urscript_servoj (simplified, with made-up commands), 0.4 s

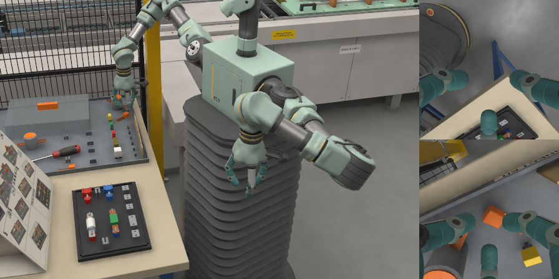R joints 38 111 -78 118 -108 57 160, 194 -561 919, 0 0 -100, 97 26 0, 32, tips 0 -24 147, 21 12 146, -21 12 147. L joints 96 78 -63 131 -127 149 57, 300 369 1159, 0 0 -100, 50 87 0, 47, tips 0 32 146, 27 -16 146, -27 -16 147. Torso joints 428. Base. Camera 1025 1187 2027, -49 -67 -56, -82 57 3
right: servoj([0.6616, 1.9391, -1.3607, 2.0680, -1.8869, 0.9987, 2.8008])
right: rq_move(198)
right: set_thumb([0.000, -0.024, 0.147])
right: set_index([0.021, 0.012, 0.146])
right: set_middle([-0.021, 0.012, 0.147])
left: servoj([1.6729, 1.3598, -1.1077, 2.2804, -2.2226, 2.5934, 1.0002])
left: rq_move(171)
left: set_thumb([0.000, 0.032, 0.146])
left: set_index([0.027, -0.016, 0.146])
left: set_middle([-0.027, -0.016, 0.147])
set_torso([0.428])
set_base([0.000, 0.000, 0.0000])

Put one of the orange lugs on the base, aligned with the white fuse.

right: servoj([0.6490, 1.8771, -1.4204, 2.0303, -1.9298, 0.9313, 2.8668])
right: set_index([0.021, 0.012, 0.147])
right: set_middle([-0.020, 0.012, 0.146])
left: set_index([0.028, -0.016, 0.147])
set_base([0.000, 0.000, -0.0005])
